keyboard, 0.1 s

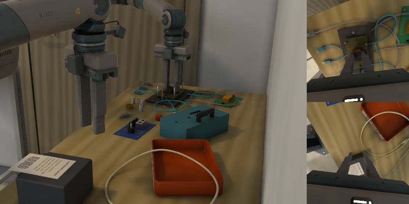R -128 324 749, -1 100 0, 67 1 -74, 42. L 75 428 1344, 0 100 0, 89 0 -45, 26. Base. Camera 466, 1 34 94, 100 -2 0

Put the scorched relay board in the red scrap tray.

L> r11 x5
